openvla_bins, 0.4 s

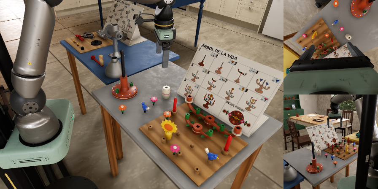R 79 -147 842, 1 80 60, -12 -60 79, 110. Base. Camera 1514, -1 -80 -60

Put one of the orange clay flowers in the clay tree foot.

132 138 131 128 126 124 255 128 128 128
